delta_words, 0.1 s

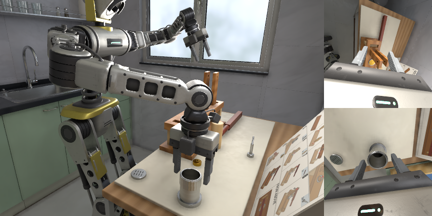R 80 327 457, 0 100 1, 84 1 -55, 72. L 205 78 1066, 42 90 -9, 74 -40 -54, 58. Camera 421, 0 31 95, 100 -1 0

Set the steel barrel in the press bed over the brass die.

R down 3 tipaway 0 L right 0
